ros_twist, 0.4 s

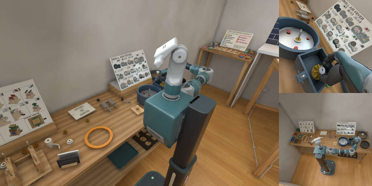R 466 -569 135, 1 0 -100, 85 52 1, 31, tips 15 24 124, 24 70 125, 6 70 125, -10 40 66, -21 39 60. Base. Camera -228 512 815, 57 -61 -55, -71 -70 5

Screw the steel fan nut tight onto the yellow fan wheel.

twist: {linear: {x: -0.001, y: 0.001, z: -0.003}, angular: {x: -0.01, y: -0.01, z: 0.64}}
gripper: {position: 0.031}
thumb: {thumb_x: 0.000, thumb_y: 0.000, thumb_z: 0.000}
index: {index_x: 0.000, index_y: 0.000, index_z: 0.000}
middle: {middle_x: 0.000, middle_y: 0.000, middle_z: 0.000}
ring: {ring_x: 0.000, ring_y: 0.000, ring_z: 0.000}
little: {little_x: 0.000, little_y: 0.000, little_z: 0.000}
cmd_vel: {linear: {x: 0.000, y: 0.000}, angular: {z: 0.000}}
